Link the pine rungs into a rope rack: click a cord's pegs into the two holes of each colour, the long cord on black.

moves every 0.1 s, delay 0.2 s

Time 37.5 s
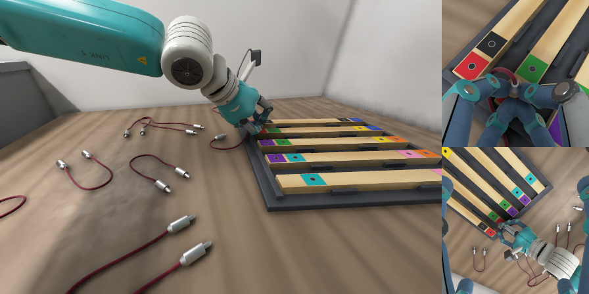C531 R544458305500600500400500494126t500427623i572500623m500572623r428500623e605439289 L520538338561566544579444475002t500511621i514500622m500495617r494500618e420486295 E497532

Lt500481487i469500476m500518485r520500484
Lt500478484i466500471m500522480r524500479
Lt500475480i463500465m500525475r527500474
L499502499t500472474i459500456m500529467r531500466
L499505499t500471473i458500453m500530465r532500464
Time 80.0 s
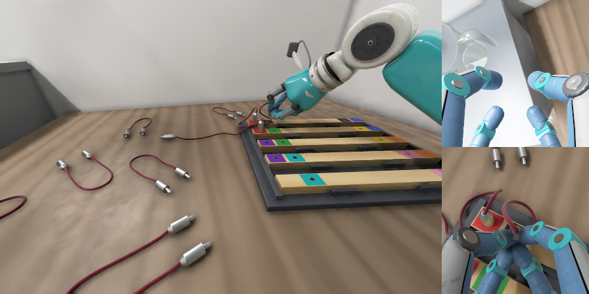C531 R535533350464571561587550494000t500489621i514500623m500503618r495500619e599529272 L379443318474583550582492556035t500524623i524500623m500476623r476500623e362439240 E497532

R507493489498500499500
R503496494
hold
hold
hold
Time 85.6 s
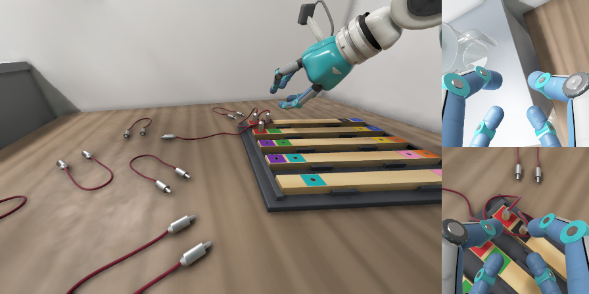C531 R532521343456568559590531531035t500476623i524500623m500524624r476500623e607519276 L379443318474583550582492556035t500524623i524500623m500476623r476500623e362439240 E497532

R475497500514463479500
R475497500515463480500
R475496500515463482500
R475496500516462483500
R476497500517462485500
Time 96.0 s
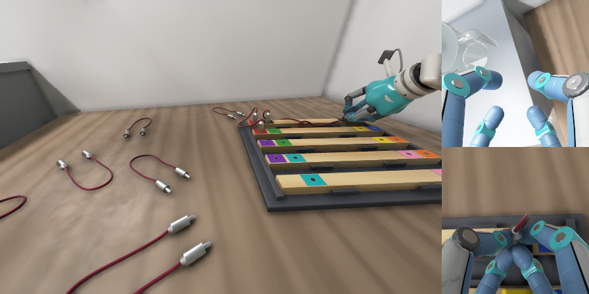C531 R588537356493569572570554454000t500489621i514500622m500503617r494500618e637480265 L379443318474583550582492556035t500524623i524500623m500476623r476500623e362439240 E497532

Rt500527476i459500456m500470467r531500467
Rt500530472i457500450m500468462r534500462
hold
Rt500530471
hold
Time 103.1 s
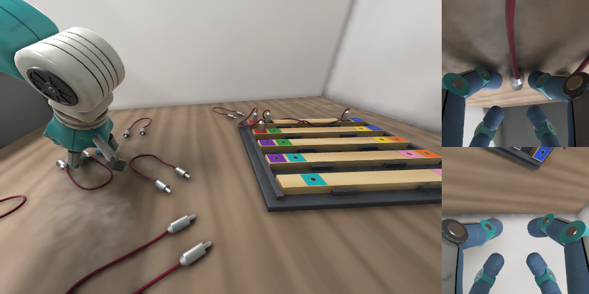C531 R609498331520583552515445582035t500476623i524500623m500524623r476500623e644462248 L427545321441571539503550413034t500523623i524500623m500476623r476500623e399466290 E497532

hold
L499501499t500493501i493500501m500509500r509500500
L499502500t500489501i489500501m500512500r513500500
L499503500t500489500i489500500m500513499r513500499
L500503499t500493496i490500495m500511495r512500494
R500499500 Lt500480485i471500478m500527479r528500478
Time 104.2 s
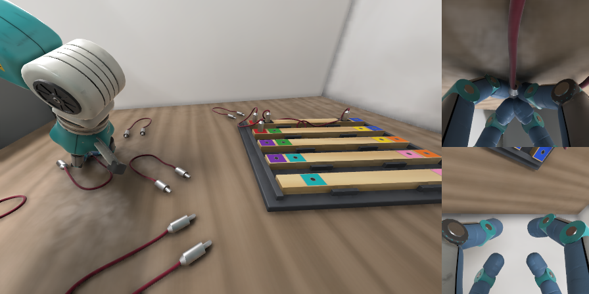C531 R609498331520583552515445582035t500476623i524500623m500524623r476500623e644462248 L427546321441571539503550414002t500510620i514500621m500495616r497500616e399467290 E497532

hold
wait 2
L500496498
L500487498500500500500
L499470499502499497500t500473476i460500458m500530468r529500469
L498456497505496493500t500477482i464500467m500526477r524500477
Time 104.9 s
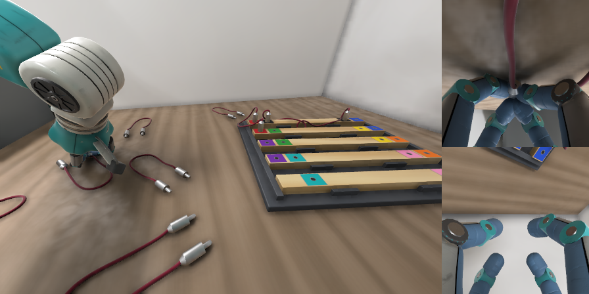C531 R609498331520583552515445582035t500476623i524500623m500524623r476500623e644462248 L427544321441571539503550413002t500510620i514500621m500495616r497500616e399466290 E497532

L494443493510492486500t500480485i466500472m500523481r521500481
L491436489514487478500t500482487i468500475m500521484r519500484
L491432487517483472500i468500474m500521483
L493429488517481468500t500478483i464500468m500525477r523500478
L496428491516479466500t500475480i461500462m500528472r527500473
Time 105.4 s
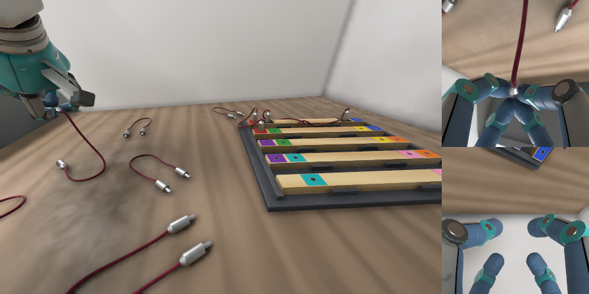C531 R609498331520583552515445582035t500476623i524500623m500524623r476500623e644462248 L424514317458579545536560429002t500510620i515500622m500494617r497500616e381448275 E497532

L500432495514479465500t500473476i459500456m500531467r529500468
L506443502511481468500t500473477i459500457m500531468e483485466
L512457508508484473500t500476480i461500463m500528473r526500474e495489484
L521474516506489480500t500480485i466500471m500523480r521500481
L527489523503492486500
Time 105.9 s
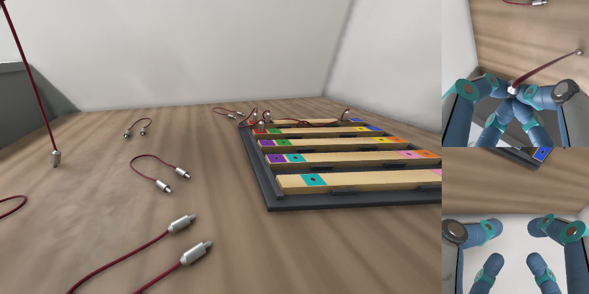C531 R609498331520583552515444582035t500476623i524500623m500524623r476500623e644462248 L426484316487582555584538462002t500510620i515500621m500494617r497500616e368440255 E497532

L533497528502493488500
L537499532502494488500t500482487i468500474m500521483r519500484
L540499534503494488500t500487492i474499482m500514490r512500491
L542499536503493487500m500515490r513500490
L543499537502493486500i473499481e532505530
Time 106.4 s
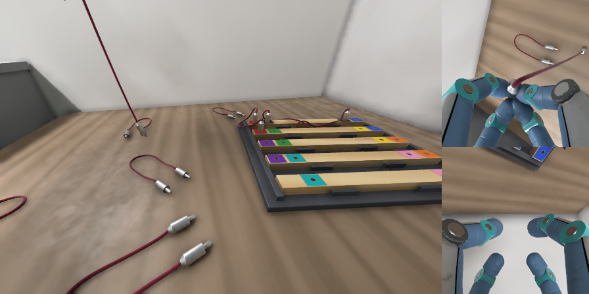C531 R609498331520583552515445582035t500476623i524500623m500524623r476500623e644462248 L443479331501581559596515478002t500510620i515500622m500494617r497500616e376439266 E497532

L542498536502493486500t500483488i469499476m500520484r518500485
L540498533501493487500t500479485i465499470m500524479r522500480
L536499530501494488500t500477481i462499464m500528474r525500475
L531502527501495488500t500474478i459500458m500530469r528500470
L528506522501495488500i460499459m500530470r527500471
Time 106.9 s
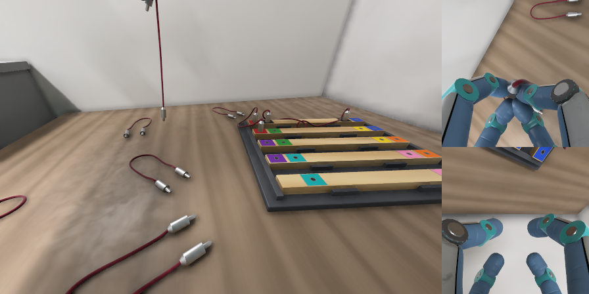C531 R609498331520583552515445582035t500476623i524500623m500524623r476500623e644462248 L467479353513577562599489492002t500510620i515500621m500494617r497500616e397443284 E497532

L524516516501494487500t500478483i463499466m500527476r524500477
L522525508501493486500t500483488i468499475m500521484r518500485
L523526491500494487500t500484489i470499477m500519486r516500486
L524520474500496489500t500489493i476499484m500513492r510500492
L523514461500497491500i476499484
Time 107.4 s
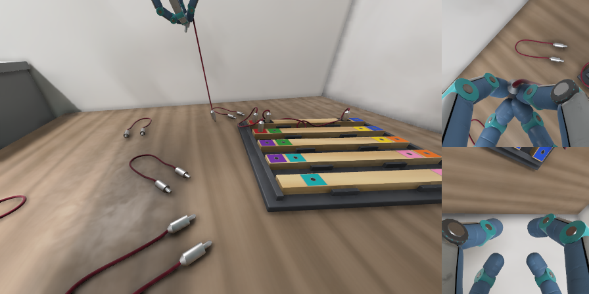C531 R609498331520583552515445582035t500476623i524500623m500524623r476500623e644462248 L480488360523573565595468503002t500510620i515500621m500494617r497500616e404451290 E497532

L521511454500497494500i475499484r511500492
L520510451500497495500i475499484m500514491e504503502
L520510450499498495500i475499484e508502503
L521512453499498495500i475499484
L524516458499498495500i475499484
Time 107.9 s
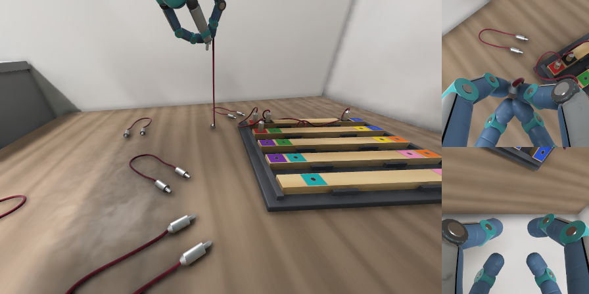C531 R609498331520583552515445582035t500476623i524500623m500524623r476500623e644462248 L493497335530569566588454508003t500510620i515500622m500493618r496500617e406456292 E497532

L528524472499498496500i475499484
L532531488500499497500i475499483
L535537501500499497500i475498483
L537541508499499497500i475498483
L536540509500499498500t500487492i473498481m500516489r514500490e535527502
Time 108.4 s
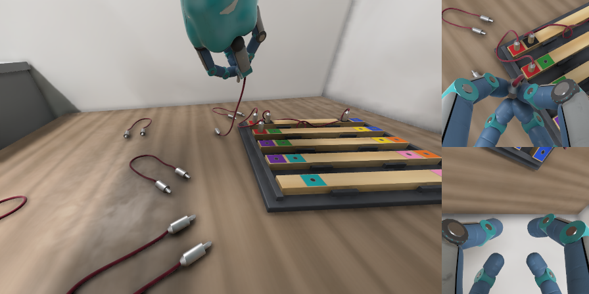C531 R609498331520583552515445582035t500476623i524500623m500524623r476500623e644462248 L510512323533567567584447511003t500510620i515500622m500493618r496500617e421468296 E497532

L533535508500499498500t500483489i468499476m500521484r518500485
L524525506t500480485i465499470m500525479r522500480
L515515504500500499500t500477482i462499464m500528474r525500475
L507507501500500499500i462499465
Lt500483488i468498474m500521483r519500484
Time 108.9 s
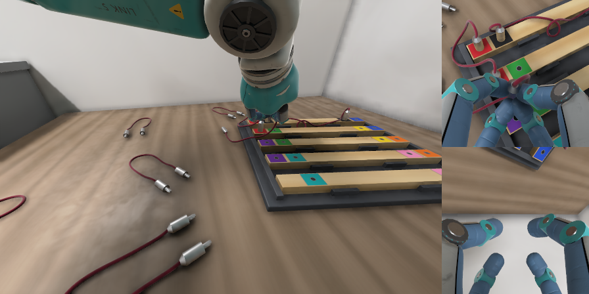C531 R609498331520583552515445582035t500476623i524500623m500524623r476500623e644462248 L524528328534567567583445513002t500510620i515500621m500494617r497500616e435478296 E497532

Lt500488492i474498482m500515490r512500491
Lt500489493i475498484m500513491r510500492
Li475498484
L501499501i475498484m500514491r511500492
L506503511500500498500i475498483
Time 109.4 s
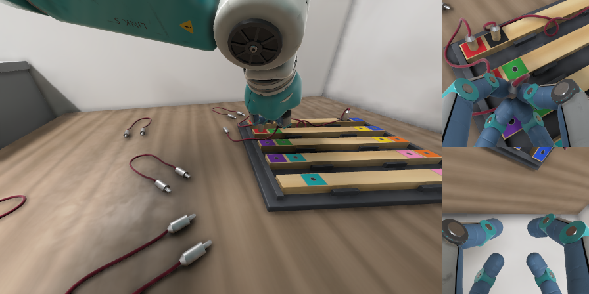C531 R609498331520583552515445582035t500476623i524500623m500524623r476500623e644462248 L525529328534566567582445513004t500510620i515500622m500493617r497500617e436480296 E497532

L511508520500500497500i475498483
L512512521499500497500i475498483
L511513517499500497500i475498483
L506511510i475498483
L502508503i475498483
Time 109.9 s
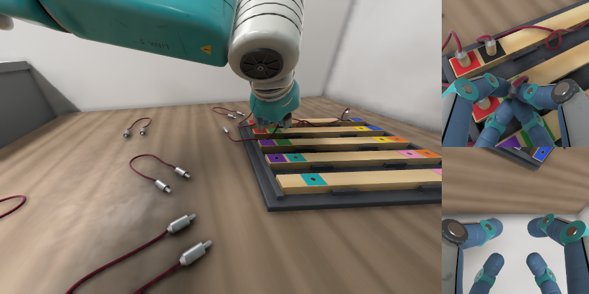C531 R609498331520583552515445582035t500476623i524500623m500524623r476500623e644462248 L530534336537566566580442514004t500510620i515500622m500493618r497500617e439483295 E497532

L500507500i475498483
L500507499i475498483
L500506499i475498483
L499506499t500486491i474500483m500517489r513500490
Lt500482488i469500477m500521484r518500485
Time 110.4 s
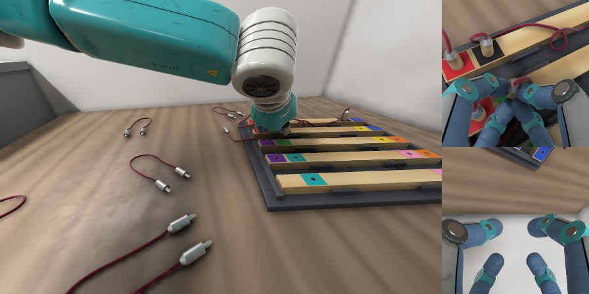C531 R609497331520583552515445582035t500476623i524500623m500524623r476500623e644462248 L531538338538565566579441513004t500510620i515500622m500493618r497500617e441487294 E497532

Lt500479484i465500472m500525479r522500480
Lt500476481i462500466m500528474r525500475
Lt500474477i460500460m500531469r528500470
L499504499t500472474i458500455m500533464r530500465
L499500499r529500465
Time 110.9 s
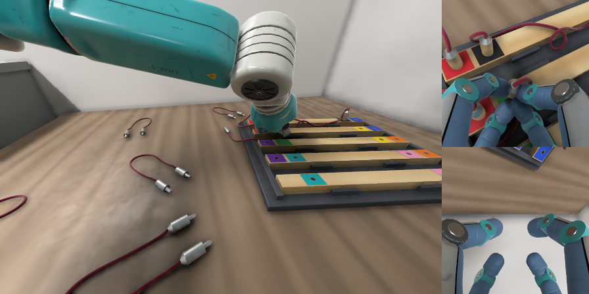C531 R609498331520583552515445582035t500476623i524500623m500524623r476500623e644462248 L531538338538564567579440513003t500510620i515500621m500494617r498500616e441487294 E497532

L499495498
L497486495499500501500t500473476i459500458m500531468r527500469
L494480489499500501500t500478482i463500467m500527476r523500477
L492481483498500501500t500480485i466500472m500524480r520500481
L491485480497500501500e491487503
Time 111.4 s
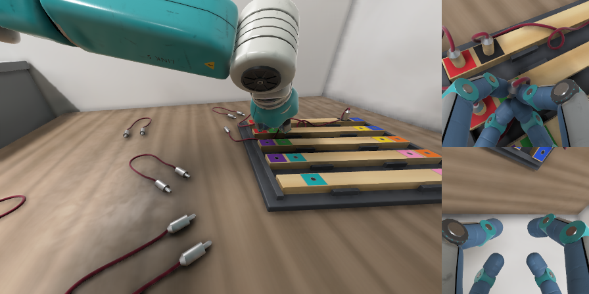C531 R609498331520583552515445582035t500476623i524500623m500524623r476500623e644462248 L530535336537566566580441514002t500510620i515500621m500494617r498500616e440486295 E497532

L492489484498500501500
L495492488499500501500
L497496494499500501500
L499498498
hold
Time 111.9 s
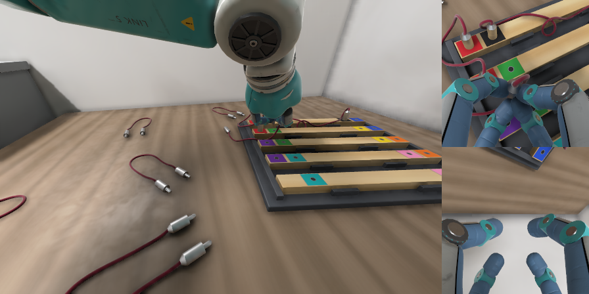C531 R609498331520583552515445582035t500476623i524500623m500524623r476500623e644462248 L526529328536569563581443516002t500510620i515500621m500494617r498500616e436480296 E497532

hold
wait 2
L506503510501500498500
L511509521502500497500
L511513522503500497500
L509513517
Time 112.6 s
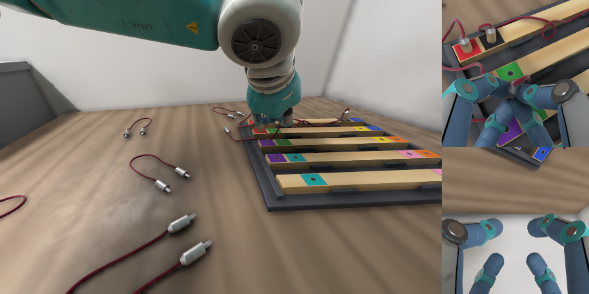C531 R609498331520583552515445582035t500476623i524500623m500524623r476500623e644462248 L528531331537568564580442515002t500510620i515500621m500494617r498500616e437481296 E497532

L505510509501500499500
L502508502
L500507500
L500507499
L500506499
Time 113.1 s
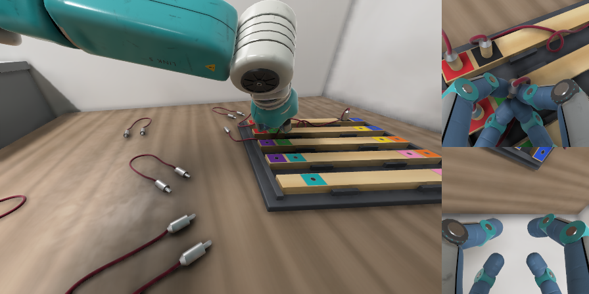C531 R609498331520583552515445582035t500476623i524500623m500524623r476500623e644462248 L531537337539565565579440514002t500510620i515500621m500494617r498500616e440486295 E497532

L500505499
L500504499500500500500t500477481i462500466m500527475r524500476
Lt500474478i460500460m500530470r527500471
Lt500472474i458500454m500533464r529500465
hold
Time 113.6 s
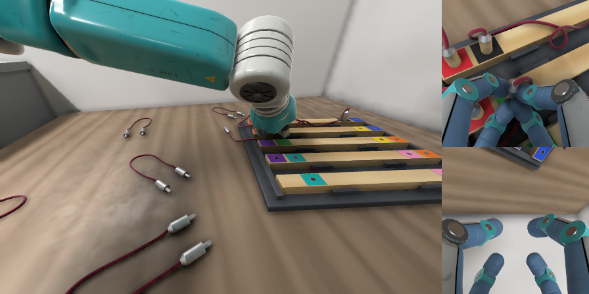C531 R609498331520583552515445582035t500476623i524500623m500524623r476500623e644462248 L531539338539565566578439513002t500510620i515500621m500494617r498500616e441488294 E497532

Lm500533465
L500501499494500502500
L500501499490500505500
L500501499493500504500
hold
hold
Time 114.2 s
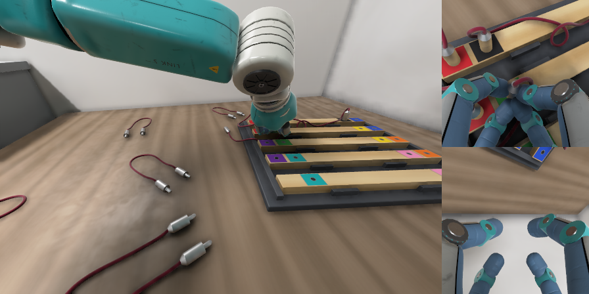C531 R609498331520583552515445582035t500476623i524500623m500524623r476500623e644462248 L531539338537570561580443517002t500510619i515500621m500494616r498500616e442486294 E497532

hold
hold
hold
L499504499
L500507499
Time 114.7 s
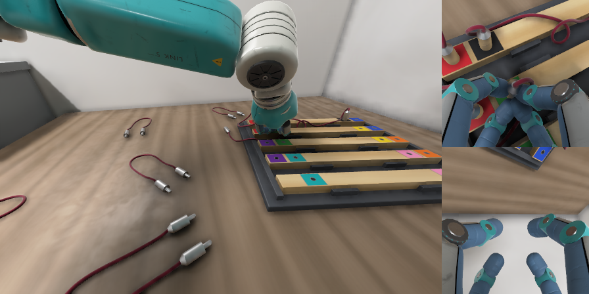C531 R609498331520583552515445582035t500476623i524500623m500524623r476500623e644462248 L531539338536572560581444518002t500510619i515500621m500494616r498500616e442485294 E497532

L499510498
L499512499
L499512499498500501500
L500510499
hold
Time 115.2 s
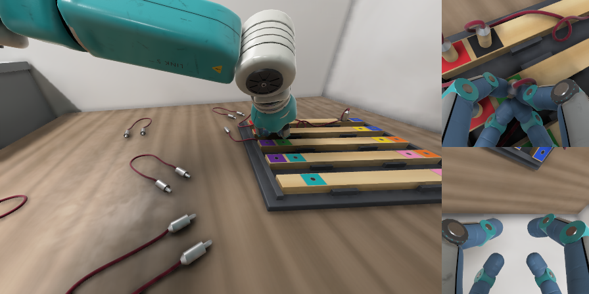C531 R609497331520583552515444582035t500476623i524500623m500524623r476500623e644462248 L531541338536571560581444518002t500509619i515500621m500494616r498500616e442487294 E497532

L500509500
L500505500
L500501499
L500500499
hold
hold
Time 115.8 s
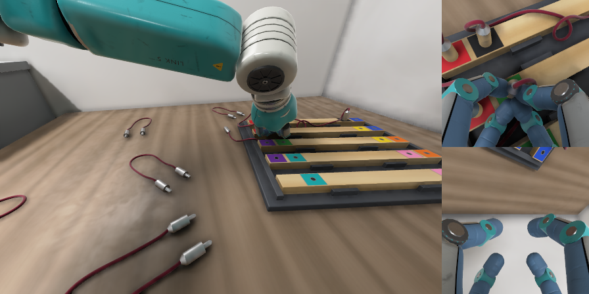C531 R609498331520583552515445582035t500476623i524500623m500524623r476500623e644462248 L531541337536572560581444519002t500509619i515500621m500494616r498500616e442486294 E497532

L500499499t500484489i473500482m500520485r518500485
Lt500501500i499500500m500501500r501500500
L500498500t500501500i501500500m500499500r499500500
L500497500t500503500i502500500m500499500r497500500
Lt500503500i502500499m500498499r496500500
L500496499t500507501i504500500m500494501r489500502
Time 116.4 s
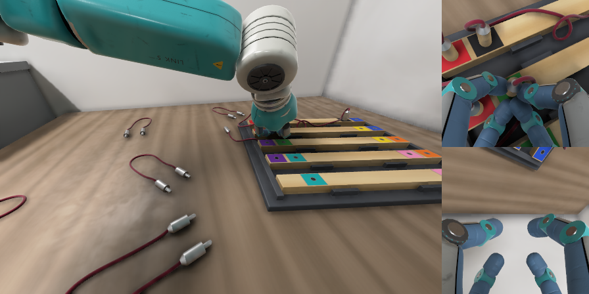C531 R609497331520583552515445582035t500476623i524500623m500524623r476500623e644462248 L531541337536572559581445519006t500511620i518500622m500491618r497500617e442486294 E497532

L498494496t500510502i506500500m500491503r486500504
L496491492t500512503i505500501m500490504r486500505
L494487487t500506502i502500501m500492504r490500504
L492482484t500502501m500494502r493500503e490488503
L491472484501502502500e490479504
